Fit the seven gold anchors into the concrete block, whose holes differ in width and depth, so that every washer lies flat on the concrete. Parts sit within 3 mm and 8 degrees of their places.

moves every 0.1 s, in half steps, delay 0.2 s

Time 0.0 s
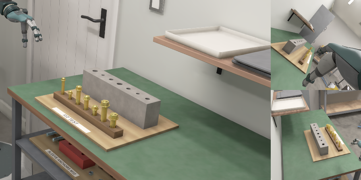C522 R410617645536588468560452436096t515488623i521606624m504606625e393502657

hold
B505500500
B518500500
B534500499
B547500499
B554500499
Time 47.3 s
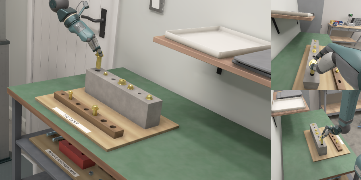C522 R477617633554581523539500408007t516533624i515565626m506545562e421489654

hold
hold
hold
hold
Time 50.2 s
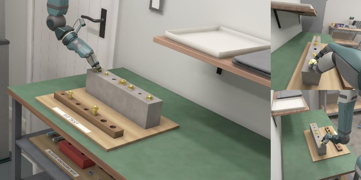C522 R477633634556580520542493410006t519534624i515566626m506545562e430507650

R499496498t499498500i497501500
R502488499t497496500i493503499
R499470496t499495500i498504500
R499454485500502500500t498488500i498507499m500499505
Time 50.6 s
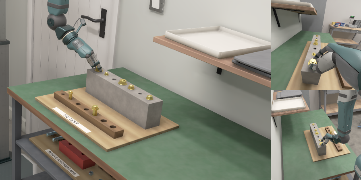C522 R476633634555581521542495409009t519533624i517568626m506545562e429506650

R500456451500510500500t497490501i498505500m500498507
R505470416500516500500t498494501i499501500m500498508
R506484394503518501500t498498500m500500506
R505494386503520501500i500498500m500501505
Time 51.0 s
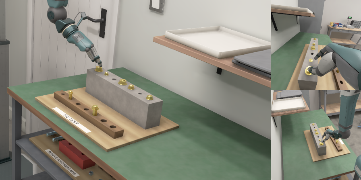C522 R476625628555581518538495408021t517522624i515574626m506543568e426499650

R505500384503520501500
R503500385503518503500
R502500383501516504500m500500501
R502502383501516502500
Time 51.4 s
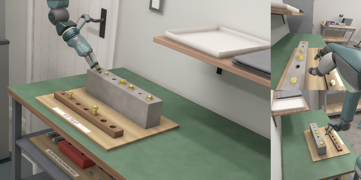C522 R478624605557581512525497403022t516522624i515572626m506544573e420499642

R501516387503516501500
R502530396503514501500
R501556417501510502500
R500574445500506500500
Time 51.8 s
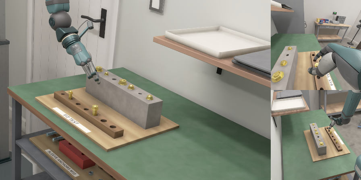C522 R480627579556582507513500401021t516521624i515572626m506543574e416507632

R497570472500504500500
R496548489
R495524498
hold
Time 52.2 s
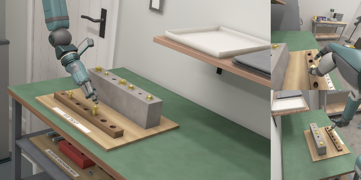C522 R480640572556582506510500401021t516521624i515572626m506543574e416521627

hold
R500500500
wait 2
R502510499t500504500i500494499
R503518497
R503520497i500494500
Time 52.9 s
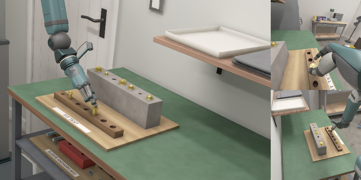C522 R480641572556582506510500401021t516521624i515572626m506543574e416522627

R500516500t500503500i500496500
R500510500t499503500i500496500
R500506500t499503500i500495500
Rt499504500
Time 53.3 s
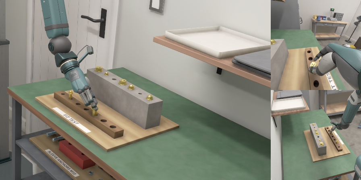C522 R480645571556582506510500401014t516525624i515566625m506543574e417525627

Rt500504500i500496500
Rt500504500i500495500
Rt501504499i501495499
Rt502517495i503483494m500500498
